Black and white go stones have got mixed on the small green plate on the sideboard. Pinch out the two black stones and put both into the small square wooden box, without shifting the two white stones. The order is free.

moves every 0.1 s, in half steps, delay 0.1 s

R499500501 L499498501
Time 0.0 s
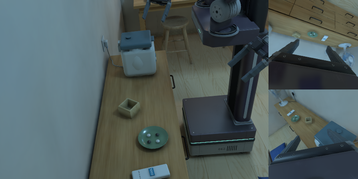C537 R509645600458566438416498554110e579551646 L585658473426566487514497401110e615564516

L490504499498506496500
L477512495496516490500
L457522490493528485500
L440534484488540478500
L427540480482550472500
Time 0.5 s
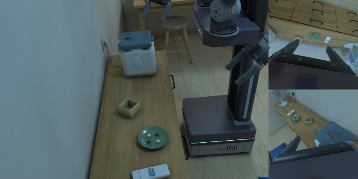C537 R509644600458566438416498554110e579551646 L579662471430571496499493400110e612565513

L420544479480554472500
L417544476477554472500
L417546476475552471460
L416546478472552471460
L413544478470552474460
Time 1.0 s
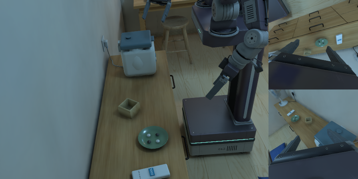C537 R509645600458566438416498554110e579551646 L558674465453588510449482416110e594569504

L413544478468552475460
L413546478467552477460
L413546478467554480470
L413546478466552481500
L412546479464552482500
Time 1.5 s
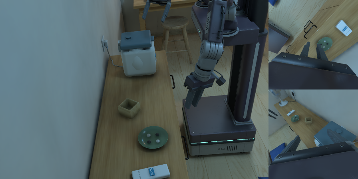C537 R509645600458566438416498554110e579551646 L535687459476597501413479456028e572576501

L412544482463554484500
L412544482463554487500
L412546482464554488500
L412546482464554491500
L413546484464556494500
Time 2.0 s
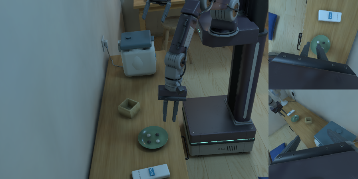C537 R509645600458566438416498554110e579551646 L511700454485597479401487509028e553588504

L415544485466554495500
L419540486469552498500
L435532490473544499500
L455524493480532500500
L474514495487520502500
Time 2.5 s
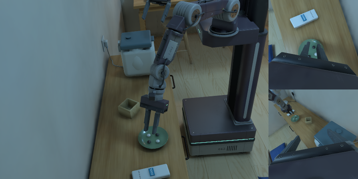C537 R509645600458566438416498554110e579551646 L491710451475589463415499553028e542603506

hold
hold
L503498500
hold
L500512503
L500532506
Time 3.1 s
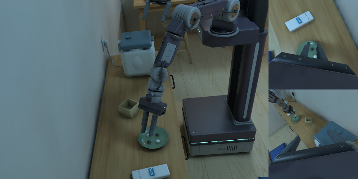C537 R509645600458566438416498554110e579551646 L488712450472588461419500558028e541606507

L500546508
L500550508
L499542504
L500532503
L501522501
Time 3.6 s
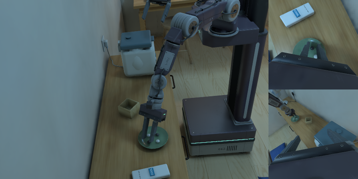C537 R509645600458566438416498554110e579551646 L488723451472588461418500558028e539616506

L501514501
L503508500
hold
L501498501
L501498501500500500495
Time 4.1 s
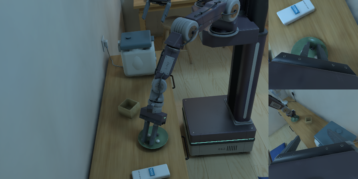C537 R509645600458566438416498554110e579551646 L488727451472588461418500558028e539620506

hold
hold
L501496501500500500495
hold
L501496501500500500495
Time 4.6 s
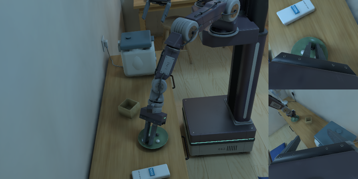C537 R509645600458566438416498554110e579551646 L488727451472588461418500558018e539620506

hold
hold
hold
L500498503500500500495
hold
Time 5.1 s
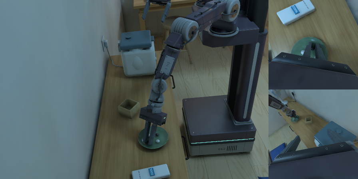C537 R509645600458566438416498554110e579551646 L488727451473588461418500558017e539620506

hold
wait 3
L503496503
hold
L503496503
hold
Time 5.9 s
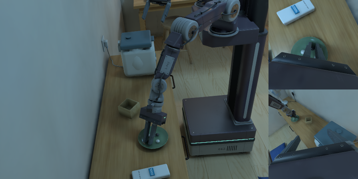C537 R509645600458566438416498554110e579551646 L488727451473588461418500558017e539620506

hold
L501476501
L502454504
L496434518500498497500
L490426540501498493500
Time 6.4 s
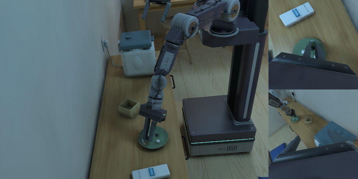C537 R509645600458566438416498554110e579551646 L488721452473588461418500558017e539615506

L480438567504500490500
L474460588508500488500
L470482598511500491500
L468496603513502493500
L467502604511502494500
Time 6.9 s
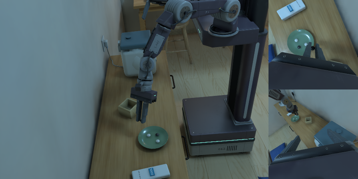C537 R509645600458566438416498554110e579551646 L481710471480592466418503557017e534602517

L468504605511502494500
L468504605511502494500
R503498503 L468504603510504496500
L468504600511504497500
L471502591510502498500
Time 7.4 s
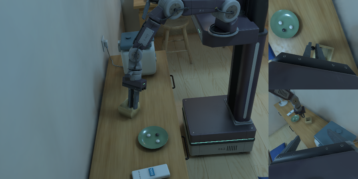C537 R509645600458566438416498554110e579551646 L472711498484595474420503560017e528603530

L478500573508502500500
L484500551506502500500
L492500528
hold
hold
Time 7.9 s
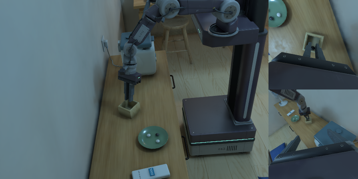C537 R509645600458566438416498554110e579551646 L468712512485597479420500561017e525604537

hold
hold
hold
L501498499
hold
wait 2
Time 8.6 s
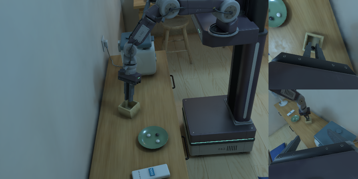C537 R509645600458566438416498554110e579551646 L468712512484597479420500561017e525604537

L500518500500502500500
L500540500
L500550500
L500548500
L500538500
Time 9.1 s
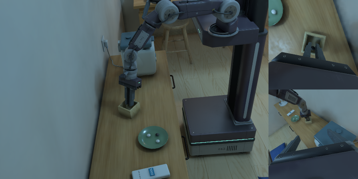C537 R509645600458566438416498554110e579551646 L467720512485597480421500561017e524610537

L500528500
L501518501
L501512501500500500510
L500504503500500500506
L501500501
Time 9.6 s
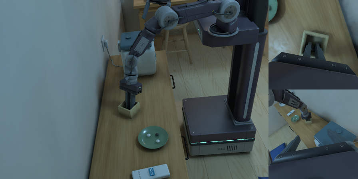C537 R509645600458566438416498554110e579551646 L467727512485597480421500561027e523618537

hold
hold
hold
L501476501
L501454501
L501432501
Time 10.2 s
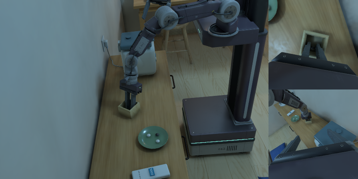C537 R509645600458566438416498554110e579551646 L467726512485597480421500561023e523616537

L506424494
L521432470499504501500
L537448441497508500500
L549474422497510503500
L553496412497512506505
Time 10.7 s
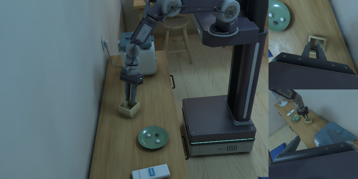C537 R509645600458566438416498554110e579551646 L472708503483596479423500564023e529598531

L556508410496512507500
L557510411495512509500
L557510411492512512500
L557508411488512513500
L556508412485512513500
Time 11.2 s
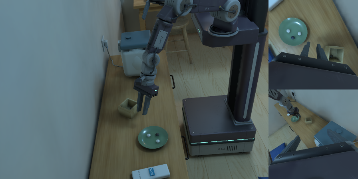C537 R509645600458566438416498554110e579551646 L485711482473594478431497572028e536596518

L552508417485510513500
L541504431486506512500
L528500447487504507500
L516498471492502503500
L505498491496500502500
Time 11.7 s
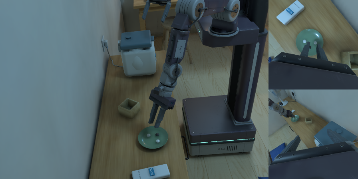C537 R509645600458566438416498554110e579551646 L497713463462587470437499577028e545598506

hold
hold
hold
hold
hold
hold
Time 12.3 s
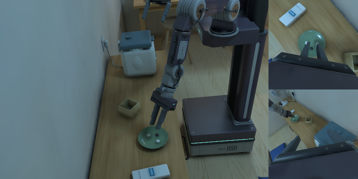C537 R509645600458566438416498554110e579551646 L498713462461587468437500577028e545598505

hold
L500518503
L500538503
L501544501
L501542501
L501534501
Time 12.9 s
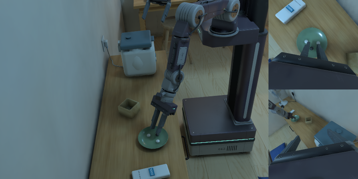C537 R509645600458566438416498554110e579551646 L498722462461587468437500578028e544606504

L501524501
L501516501
L501510501
L501504501
hold
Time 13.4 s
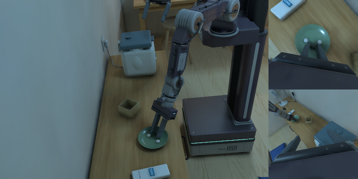C537 R509645600458566438416498554110e579551646 L498727462461587468437500577028e543610503

hold
L501498501500500500495
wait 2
L501496501500500500495
L501496501500500500495
L501498501500500500495
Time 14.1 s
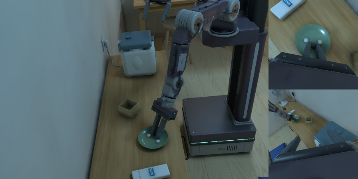C537 R509645600458566438416498554110e579551646 L498727462461587468437500577020e543610503

L501498501499500501495
hold
L501498501500500500495
hold
hold
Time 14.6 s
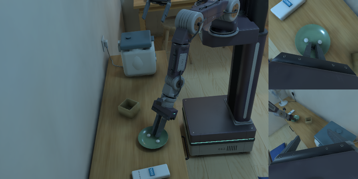C537 R509645600458566438416498554110e579551646 L498727462461586468437500577017e543610503

L500476503
L499450507501498499500
L488428522507496496500
L473424540513494493500
L455442562514492491500
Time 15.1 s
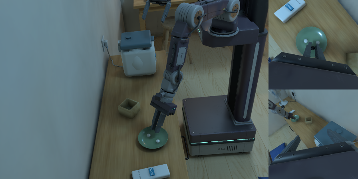C537 R509645600458566438416498554110e579551646 L496719464463588469436499577017e543602505

L442466581512490490500
L437488592512490490500
L436498596508490491500
L436504593507490493500
L436502591503488494500
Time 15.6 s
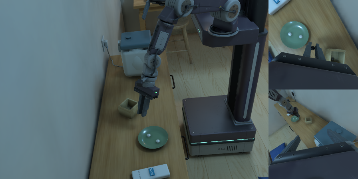C537 R509645600458566438416498554110e579551646 L482711483473593476429498570017e534597520

L440502589501488496500
L443500583499488499500
L453500566499490501500
L467500549499494501500
L484500526
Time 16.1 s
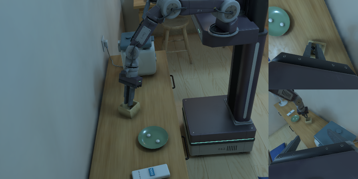C537 R509645600458566438416498554110e579551646 L465712506479594473421500562017e525605537

hold
hold
hold
hold
L500520500499498501500
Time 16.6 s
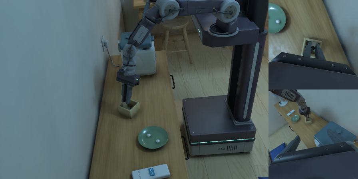C537 R509645600458566438416498554110e579551646 L464712508479594473421500562017e525606537

L501540499
L503552500
L503548500
L503538500
L501526501
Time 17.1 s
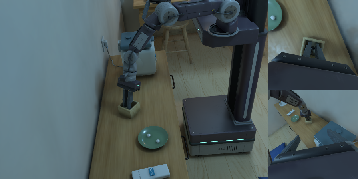C537 R509645600458566438416498554110e579551646 L464722508479594473421500561017e523614537

L501518501
L501512501500500500510
L501506501500500500506
hold
hold
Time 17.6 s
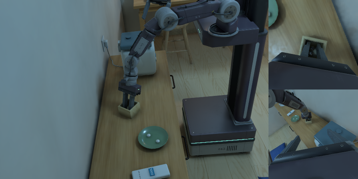C537 R509645600458566438416498554110e579551646 L464727508479594473421500561027e523619537

hold
hold
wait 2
L501478499
L501458499
L501438501
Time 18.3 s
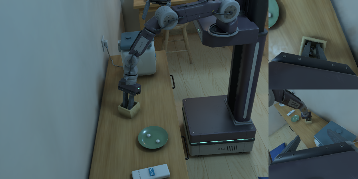C537 R509645600458566438416498554110e579551646 L464724508479594473421500561023e523617537

L503428503
L506416508
L513410515500500500540
L523412528500500500540
L528422535500500497540
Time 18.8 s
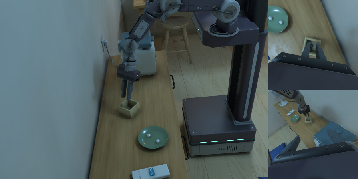C537 R509645600458566438416498554110e579551646 L465704510478594473421499561023e526600538

L525438532500500497540
L519458524501500499540
L512478514501500499540
L506492506500500500540
L503498500500500500529
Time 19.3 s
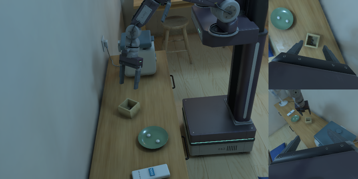C537 R509645600458566438416498554110e579551646 L470692516479594473421500561096e531586542

hold
hold
hold
L501498501
hold
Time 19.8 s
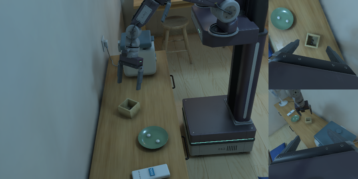C537 R509645600458566438416498554110e579551646 L470692516479594473421500561110e531586542

hold
hold
hold
hold
hold
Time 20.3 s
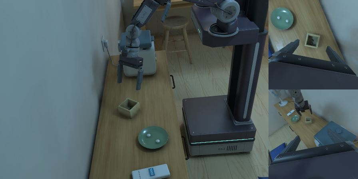C537 R509645600458566438416498554110e579551646 L470692516479594473421500561110e531586542

done
